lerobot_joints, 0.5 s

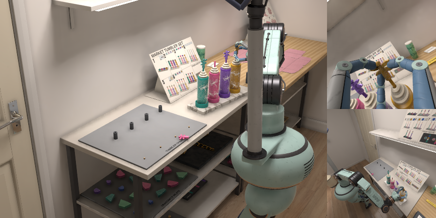R joints 71 62 72 115 79 15, 437 -612 283, 99 -10 7, 2 -45 -89, 27, tips 0 -21 133, 21 9 133, -18 9 133. Torso joints 312. Base. Camera -618 1521 1057, 53 -72 -44, -81 -59 0
{"j1.pos": 70.6, "j2.pos": 62.5, "j3.pos": 72.3, "j4.pos": 114.7, "j5.pos": 79.1, "j6.pos": 14.8, "grip.pos": 19, "thumb_x.pos": 0.0, "thumb_y.pos": -21.1, "thumb_z.pos": 133.1, "index_x.pos": 21.2, "index_y.pos": 9.4, "index_z.pos": 133.4, "middle_x.pos": -17.9, "middle_y.pos": 8.9, "middle_z.pos": 132.6, "t1.pos": 311.7, "forward.pos": 0.0, "left.pos": 0.0, "turn_left.pos": 0.0}

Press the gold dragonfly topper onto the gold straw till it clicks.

{"j1.pos": 70.4, "j2.pos": 63.9, "j3.pos": 71.8, "j4.pos": 115.3, "j5.pos": 79.7, "j6.pos": 14.1, "grip.pos": 9, "thumb_x.pos": 0.0, "thumb_y.pos": -21.5, "thumb_z.pos": 132.7, "index_x.pos": 19.9, "index_y.pos": 8.5, "index_z.pos": 132.3, "middle_x.pos": -17.3, "middle_y.pos": 8.7, "middle_z.pos": 132.0, "t1.pos": 311.7, "forward.pos": 0.0, "left.pos": 0.0, "turn_left.pos": 0.0}
